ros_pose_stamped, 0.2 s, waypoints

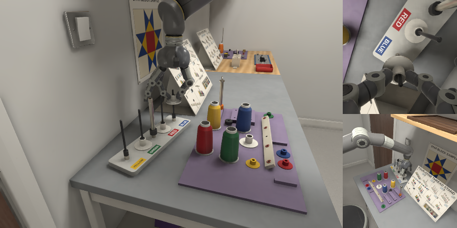R 771 -177 130, 5 2 -100, 93 38 5, 16, tips 0 -23 175, 30 94 176, 0 17 178, -30 95 176. Base. Camera 511 503 404, 33 -83 -44, -94 -35 -4
pose: {position: {x: 0.7712, y: -0.1767, z: 0.1300}, orientation: {x: 0.559, y: 0.829, z: 0.023, w: 0.015}}
gripper: {position: 0.0162}
thumb: {thumb_x: 0.0000, thumb_y: -0.0225, thumb_z: 0.1754}
index: {index_x: 0.0303, index_y: 0.0943, index_z: 0.1762}
middle: {middle_x: 0.0000, middle_y: 0.0169, middle_z: 0.1778}
ring: {ring_x: -0.0303, ring_y: 0.0948, ring_z: 0.1761}
base: {forward: 0.0000, left: 0.0000, turn_left: 0.000}

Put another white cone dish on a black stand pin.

pose: {position: {x: 0.7715, y: -0.1760, z: 0.1038}, orientation: {x: 0.558, y: 0.829, z: 0.024, w: 0.016}}
gripper: {position: 0.0015}
thumb: {thumb_x: 0.0000, thumb_y: -0.0130, thumb_z: 0.1719}
index: {index_x: 0.0303, index_y: 0.0946, index_z: 0.1763}
middle: {middle_x: 0.0000, middle_y: 0.0024, middle_z: 0.1714}
ring: {ring_x: -0.0303, ring_y: 0.0956, ring_z: 0.1760}
